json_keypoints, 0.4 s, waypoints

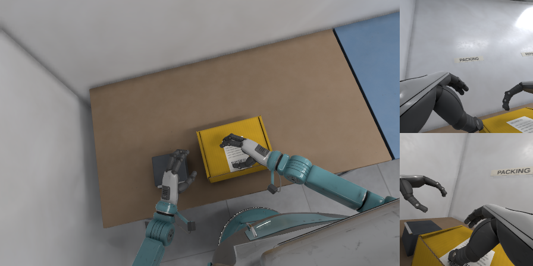R 371 75 140, 19 70 -68, 80 30 53, 69, tips 18 5 124, 21 89 125, 4 89 125. L 358 212 201, 61 -64 -47, -68 -11 -73, 70, tips 15 -4 124, 21 -89 126, 4 -89 125. Base. Camera 131 133 1096, 34 2 -94, -22 -97 -10
{"right": {"points": [348.8, -9.8, 222.4, 335.8, 61.4, 116.8, 406.9, 87.9, 163.7], "thumb": [18.1, 4.8, 124.4], "index": [21.3, 88.9, 125.1], "middle": [4.2, 89.1, 125.0]}, "left": {"points": [285.2, 288.4, 257.8, 327.9, 207.0, 168.3, 388.8, 216.8, 234.0], "thumb": [14.9, -4.0, 124.4], "index": [21.2, -89.0, 125.7], "middle": [3.9, -89.3, 125.2]}, "base": [0.0, 0.0, 0.000]}

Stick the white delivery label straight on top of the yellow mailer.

{"right": {"points": [370.6, -25.3, 219.8, 357.7, 45.2, 113.0, 431.2, 72.1, 161.7], "thumb": [7.6, 1.1, 123.7], "index": [21.3, 88.8, 125.1], "middle": [4.2, 88.9, 124.9]}, "left": {"points": [286.0, 288.1, 257.7, 328.6, 206.8, 168.2, 389.6, 216.5, 233.7], "thumb": [15.1, -4.6, 124.3], "index": [21.2, -89.2, 125.7], "middle": [3.7, -89.6, 125.2]}, "base": [0.1, -0.7, 0.000]}
